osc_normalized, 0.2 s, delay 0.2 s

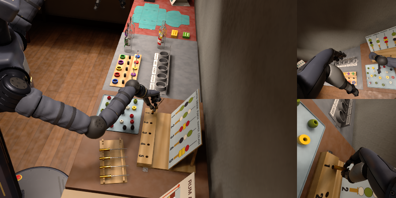R 709 -70 936, 37 -36 -86, 73 69 2, 1, tips 15 35 124, 16 57 126, 7 45 63, -10 43 56, -22 42 51. L 491 54 1453, 0 0 -100, -100 0 0, 96, tips 15 12 123, 21 -106 124, 4 -106 125, -13 -107 122, -28 -104 102. Base. Camera 195 -1145 1977, 31 71 -64, 94 -33 9

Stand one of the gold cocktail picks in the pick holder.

[0.003, -0.003, -0.020, 0.014, -0.002, -0.009, 1.00, 0.000, 0.000, 0.000, 0.000, 0.000, 0.000, 0.000, 0.000, 0.000, 0.000, 0.000, 0.000, 0.000, 0.000, 0.000, 0.000, 0.000, 0.000, 0.000, 0.000, 0.000, -1.00, 0.000, 0.000, 0.000, 0.000, 0.000, 0.000, 0.000, 0.000, 0.000, 0.000, 0.000, 0.000, 0.000, 0.000, 0.000, 0.000, 0.000, 0.000]
